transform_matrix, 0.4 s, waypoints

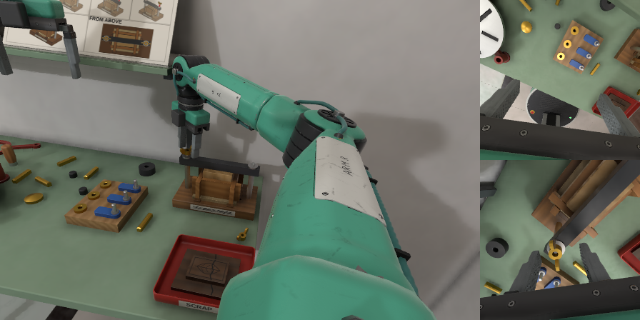R 746 -233 170, 1 5 -100, -84 -55 -4, 55. L 684 47 373, 0 0 -100, 0 -100 0, 110. Camera 119 -240 503, 84 -19 -50, -17 -98 10
right matrix: 0.549 -0.836 0.015 0.746 -0.835 -0.548 0.048 -0.233 -0.032 -0.038 -0.999 0.170; gripper: 0.055
left matrix: 1.000 0.002 -0.003 0.684 0.002 -1.000 0.001 0.047 -0.003 -0.001 -1.000 0.373; gripper: 0.110

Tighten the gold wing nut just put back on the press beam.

right matrix: 0.620 -0.784 0.017 0.735 -0.784 -0.619 0.054 -0.272 -0.031 -0.047 -0.998 0.170
left matrix: 1.000 0.002 -0.001 0.684 0.002 -1.000 0.001 0.046 -0.001 -0.001 -1.000 0.374
